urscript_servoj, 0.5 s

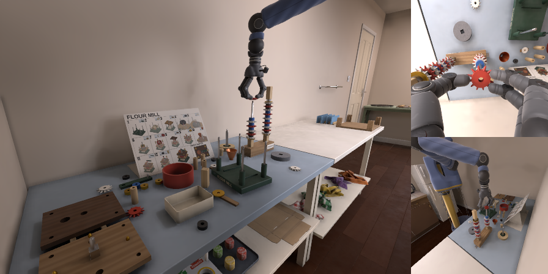R joints 56 127 -81 103 -66 15 53, 150 -943 318, 1 0 -100, 95 30 1, 36, tips 0 -30 158, 15 29 160, -15 29 160. Torso joints 797. Base. Camera 608 9 376, -19 -95 -25, -98 20 -1
servoj([0.9690, 2.2205, -1.4164, 1.7901, -1.1525, 0.2668, 0.9241])
rq_move(195)
set_thumb([0.000, -0.030, 0.158])
set_index([0.015, 0.029, 0.160])
set_middle([-0.015, 0.029, 0.160])
set_torso([0.797])
set_base([0.000, 0.000, 0.0000])

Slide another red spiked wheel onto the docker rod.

servoj([0.9880, 2.1945, -1.4904, 1.7876, -1.0932, 0.2332, 0.9329])
rq_move(219)
set_thumb([0.000, -0.027, 0.157])
set_index([0.015, 0.027, 0.159])
set_middle([-0.015, 0.027, 0.159])
set_base([0.000, 0.000, -0.0001])
